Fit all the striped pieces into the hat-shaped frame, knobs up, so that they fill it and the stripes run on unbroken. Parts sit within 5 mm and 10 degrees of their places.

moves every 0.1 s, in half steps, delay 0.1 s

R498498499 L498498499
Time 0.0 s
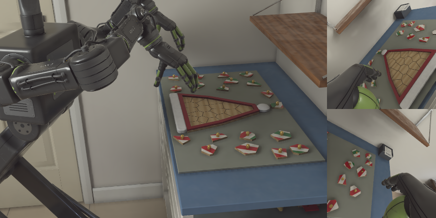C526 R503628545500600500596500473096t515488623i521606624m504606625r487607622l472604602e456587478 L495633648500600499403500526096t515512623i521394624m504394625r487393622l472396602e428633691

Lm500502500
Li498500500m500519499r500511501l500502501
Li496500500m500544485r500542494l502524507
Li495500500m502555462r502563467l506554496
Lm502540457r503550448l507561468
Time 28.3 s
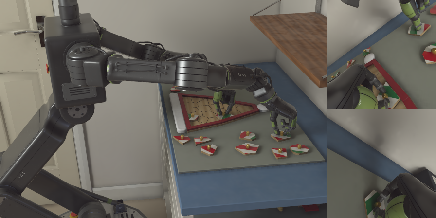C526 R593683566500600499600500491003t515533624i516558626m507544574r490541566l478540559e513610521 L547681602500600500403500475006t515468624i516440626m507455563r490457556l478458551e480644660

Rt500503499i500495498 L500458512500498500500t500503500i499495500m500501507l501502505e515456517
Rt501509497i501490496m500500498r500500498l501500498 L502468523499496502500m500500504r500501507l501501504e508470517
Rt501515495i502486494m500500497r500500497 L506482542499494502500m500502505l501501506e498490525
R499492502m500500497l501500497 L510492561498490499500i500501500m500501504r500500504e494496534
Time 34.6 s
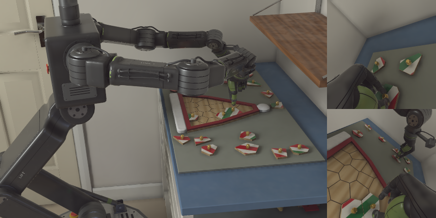C526 R556673610500600500498500600013t515527624i515566626m507544569r490541561l478540556e514615526 L566682689500600500429500429002t515467625i516444626m506456573r490459565l479461559e472635691

R459500445500480500500m500500502r500500502 L492466476500516500500m500500497r500500497
R459498442500480500500m500500502r500500502l500500502 L490480456500530500500m500500497l500500498
R459498445500480500500m500500502r500500502 L489490436500544500500m500500497r500500497l500500498
R459498445499480502500 L487498418498558499500
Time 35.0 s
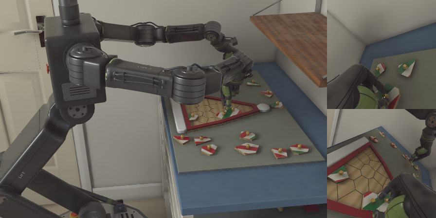C526 R548672597501600500483500599013t515527624i515566626m506544572r490541564l478540558e510616515 L565673684501600500421501439001t514466624i518444626m506456569r491459561l479460555e471632693

R459498445499480502500r500499501e479498458 L484498406498566499500m500500497r499500497l500499498
R459498445500480500500m500499501r500499501l501499501e480496461 L482498403500568500500
R458498444500480500500e475500458 L483496401500568500500t503485496m500500497r500499498l500499498
R459498442499480502500e476498460 L483498401497568501500
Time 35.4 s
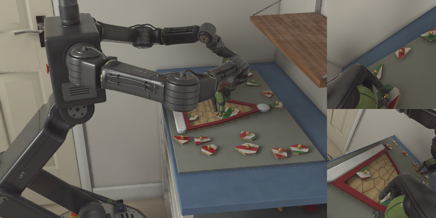C526 R539672586501600500468500595013t515528624i515566626m506544574r490540565l478539559e505616504 L562673665501600500402501481001t514466624i518444626m506456565r490460558l479459553e469635695

R459498445499480502500 L483498401497568501500
R459498445500478500500 L482500403498568499500t504486495i501515494m500499499r499499499l500499499
R459498445500480500500 L482498405498568499500
R462498452499482502500 L484498414500562500500
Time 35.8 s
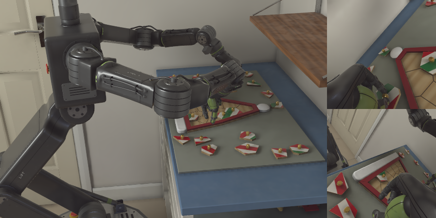C526 R532672575501600500456500590012t515528624i515566626m506543574r490540566l479539560e499616495 L559673646500600500403500525001t515466624i518444626m506456564r490459557l478459551e471636692

R467500459499484502500 L487496425498554499500e522492466
R478504471500488500500 L488504449498538499500
R486510484500494500500 L492512471500522500500
R492516495 L496520488500510500500
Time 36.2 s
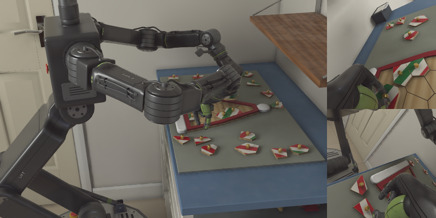C526 R524673564501600501444500583012t515528624i515566626m506543574r490540566l479539560e494616489 L556673627500600500424500565001t516466624i517445626m506455563r490458556l478458551e475635685

R496516500 L497522498
R497510501 L496516502
hold
hold
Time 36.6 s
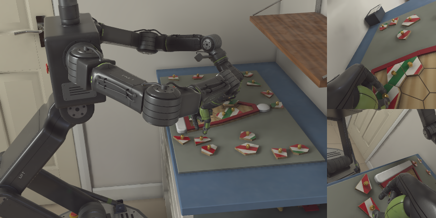C526 R523676563500600501443500582012t515528624i515566626m506543574r490540566l479539560e493617489 L556678625500600500427500568001t516466624i517445626m506455563r490458556l478458551e475638684

hold
hold
hold
R498498503
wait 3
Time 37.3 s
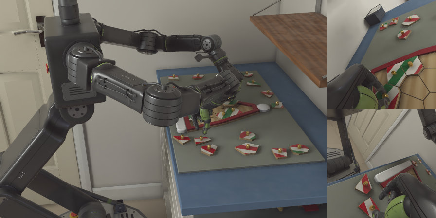C526 R523676563500600501443500582012t515528624i515566626m506543574r490540566l479539560e493617489 L556678625500600500427500568001t516466624i517445626m506455563r490458556l478458551e475638684

R499500502 L499498502
R498504499 L497500501500496500500
R498508499 L497502501500494500500
R498508499 L497506501
R497508501 L497506501
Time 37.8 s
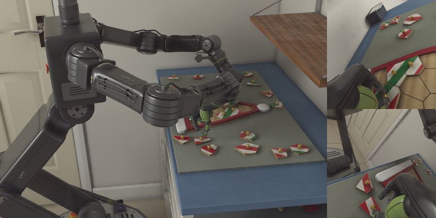C526 R524678563500600501443500582012t515528624i515566626m506543574r490540566l479539560e493617489 L556679625500600500425500566001t516466624i517445626m506455563r490458556l478458551e475638684

R497510501 L497504501
R497510501 L497504501
R497510501 L500504500
R499510502 L502504501
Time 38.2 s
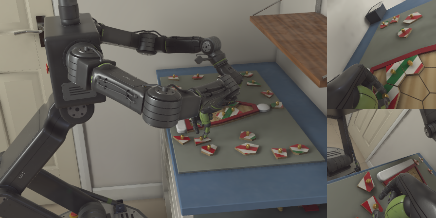C526 R523680563500600501443500582012t515528624i515566626m506543574r490540566l479539560e493618489 L556680625500600500425500566001t516466624i517445626m506455563r490458556l478458551e475639684

R499508502 L502502501
R497506501
R497502501 L499500502
hold
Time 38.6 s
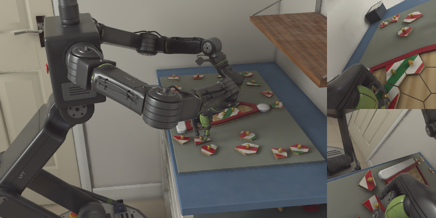C526 R524683563500600501443500582012t515528624i515566626m506543574r490540566l479539560e493619489 L556681625500600500425500566001t516466624i517445626m506455563r490458556l478458551e475639683

hold
Ri500498500 Lt502486496i502513495r500499499
Rt500504500i500494500 Lt501493498i501506498r500499500
L497500501t500501500i500499500r500501500
Rt500504500i501493499 Lt500502500i500498500r500501500
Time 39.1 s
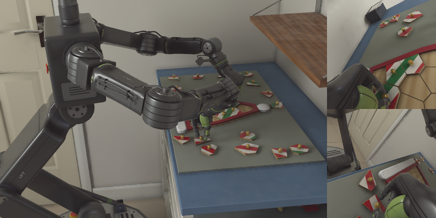C526 R524683563500600501443500582010t515528624i515564626m506543574r490540566l479539560e493619489 L556681625500600500425500566002t516467624i517444626m506455563r490457556l478458551e475639683

Rt500504500i501493500 L497496501t500504500i499496500
L497476501t500508500i499490499m500501503r500501502l500501502
Rt500504500i501495500 L498456503t500506500i499490499r500501506l500501503
Rt500503499i500496498 L495456511500494500500t500501500i499494500m500501507r500501505l501502506
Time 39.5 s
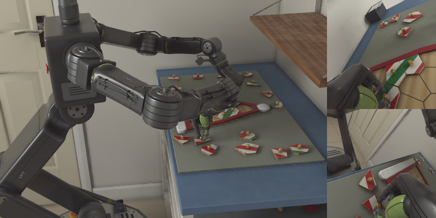C526 R524683563500600501443500582003t515533624i516557626m506543574r490540566l479539560e493619489 L556680625500600500425500566009t516471624i516440626m506455564r490459556l478458551e475638683

R497494501t501508497i502491496m500500498r500501498l500501498 L491468521500486500500i499499500m500500505l501501504
R499470502t501513495i502486494m500500497r500500497l501500497 L485482538500472500500t499498500m500500503r500500502
R498446503t501514496m500500497r500500497l501500497 L480492556500460500500m500500502r500500502l500500502
R497448512500506500500t501507498i501494498m500500497r500500497l501500497 L473498571500450500500m500500502r500500502
